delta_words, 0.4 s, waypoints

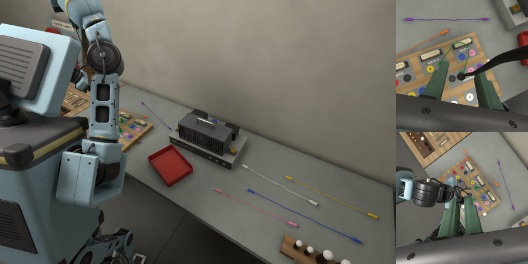R -472 247 857, -26 89 38, 83 1 56, 9. L -491 578 883, 53 81 24, 40 0 -91, 40. Base. Camera 864, -1 70 72, 100 1 0

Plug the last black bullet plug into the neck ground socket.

R right 0 close 9 L left 5 up 2 near 2 tipaway 0 B500500500
